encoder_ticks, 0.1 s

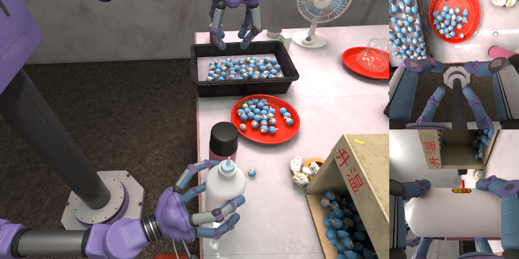R joints -1 32 89 -62 30 -57, 704 -365 164, 90 43 -1, -31 63 -71, 128, tips 0 -75 179, 73 -2 179, -2 72 179, -71 2 179. L joints 82 -19 31 59 -150 -148, 755 25 371, 0 0 -100, 68 -73 0, 65, tips 0 42 179, 42 0 179, 0 -42 179, -42 0 179. Camera 646 -629 730, -2 65 -76, 100 -2 -4
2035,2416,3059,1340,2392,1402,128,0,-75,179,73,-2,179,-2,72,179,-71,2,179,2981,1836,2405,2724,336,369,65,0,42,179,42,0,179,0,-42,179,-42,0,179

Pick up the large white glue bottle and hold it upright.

1963,2460,3116,1422,2437,1334,113,0,-62,178,55,7,177,8,55,177,-54,-12,177,2981,1836,2405,2722,337,368,65,0,42,179,42,0,179,0,-42,179,-42,0,179
